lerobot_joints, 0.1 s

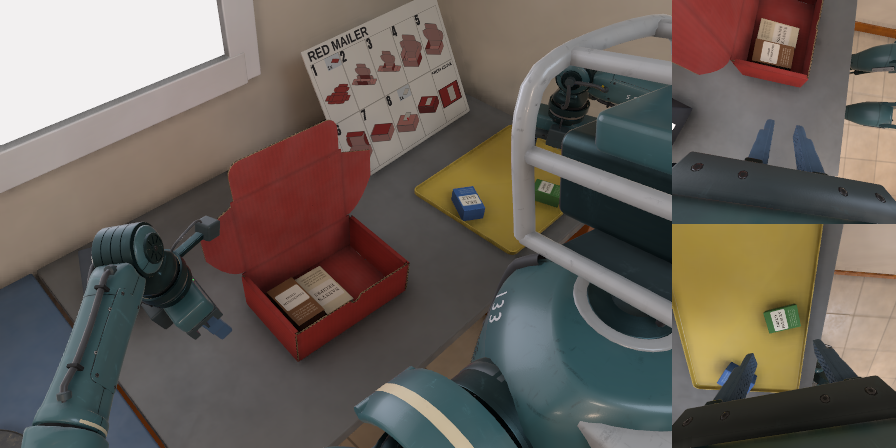R joints 75 84 -73 100 -92 93 -96, 394 -474 106, -1 -1 -100, -93 -38 1, 79. L joints 87 66 -79 107 108 -84 -49, 432 245 162, 0 -38 -93, -100 0 0, 28. Torso joints 298. Base. Camera -74 416 836, 57 -44 -69, -61 -79 -1
{"right_j1.pos": 74.6, "right_j2.pos": 83.8, "right_j3.pos": -72.9, "right_j4.pos": 100.0, "right_j5.pos": -91.8, "right_j6.pos": 92.6, "right_j7.pos": -96.1, "right_grip.pos": 71, "left_j1.pos": 87.1, "left_j2.pos": 65.6, "left_j3.pos": -78.6, "left_j4.pos": 106.8, "left_j5.pos": 107.9, "left_j6.pos": -84.0, "left_j7.pos": -48.6, "left_grip.pos": 25, "t1.pos": 297.5, "forward.pos": 0.0, "left.pos": 0.0, "turn_left.pos": 0.0}

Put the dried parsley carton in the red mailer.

{"right_j1.pos": 74.4, "right_j2.pos": 83.8, "right_j3.pos": -73.1, "right_j4.pos": 99.7, "right_j5.pos": -91.9, "right_j6.pos": 92.3, "right_j7.pos": -96.4, "right_grip.pos": 71, "left_j1.pos": 87.1, "left_j2.pos": 65.6, "left_j3.pos": -78.6, "left_j4.pos": 106.8, "left_j5.pos": 107.9, "left_j6.pos": -84.0, "left_j7.pos": -48.5, "left_grip.pos": 25, "t1.pos": 297.5, "forward.pos": 0.0, "left.pos": 0.1, "turn_left.pos": 0.0}
